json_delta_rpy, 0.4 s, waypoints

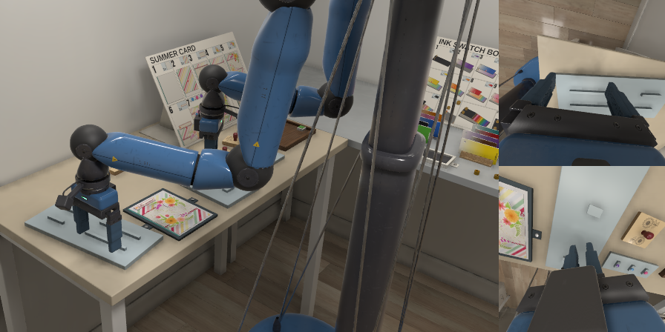R 368 -94 81, 1 1 -100, 26 -97 -1, 18. L 422 341 72, -1 0 -100, 97 -23 0, 94. Base. Camera -244 1160 810, 32 -82 -48, -92 -39 5

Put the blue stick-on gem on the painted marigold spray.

{"right": {"position": {"x": -46.9, "y": -84.7, "z": -0.6}, "rotation": {"roll": -0.1, "pitch": 0.2, "yaw": 15.1}}, "left": {"position": {"x": -0.1, "y": -0.1, "z": 0.0}, "rotation": {"roll": 0.1, "pitch": 0.0, "yaw": 0.0}}, "base": {"forward": 0.1, "left": 0.1, "turn_left": 0.0}}
